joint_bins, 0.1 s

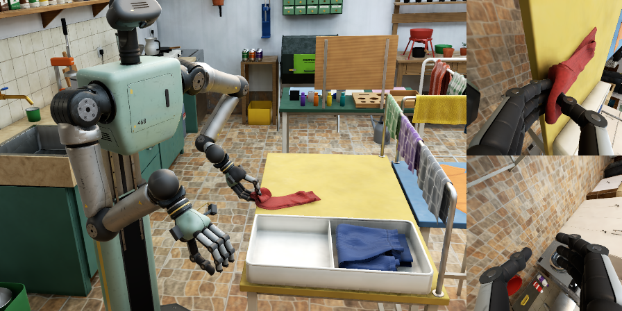R joints 7 5 -7 125 40 -90 -32, 579 -263 223, 66 0 -75, 75 0 66, 40, tips 0 -30 145, 23 28 147, 0 28 147, -23 28 147. L joints -10 77 -90 126 74 -35 -127, 238 403 24, 66 19 -72, 70 19 69, 8, tips 0 26 144, 23 3 145, 0 1 146, -23 3 145. Torso joints 816. Base. Camera 1162 -954 869, -56 74 -37, 81 59 -4

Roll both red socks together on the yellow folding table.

128 128 128 128 128 128 128 80 128 128 128 128 128 128 128 128 128 128 128 128 134 141 131 135 103 121 146 0 128 128 128 128 128 128 128 128 128 128 128 128 128 128 128 128
